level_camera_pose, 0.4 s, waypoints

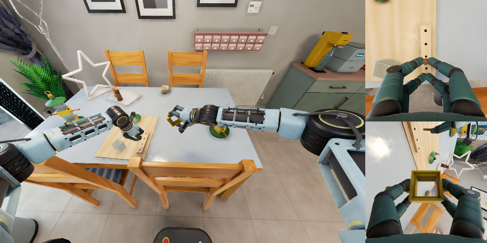R -34 436 461, -63 56 54, -57 -80 18, 51, tips 19 -33 131, 19 34 131, -19 34 131, -19 -33 131. L -262 552 431, 3 96 27, 99 0 -12, 5, tips 19 10 131, 19 -12 131, -19 -5 130, -19 6 130. Base. Head 2 45. Camera 686, 0 71 71, 100 0 0
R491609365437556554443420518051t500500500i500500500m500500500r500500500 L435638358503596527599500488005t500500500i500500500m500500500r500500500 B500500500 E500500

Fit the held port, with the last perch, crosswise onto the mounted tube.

R491609365437556554443420518036t500521496i500466488m500466488r500532490 L442601362523594523596481480000t500488495i500519491m500515492r500485492 E501500
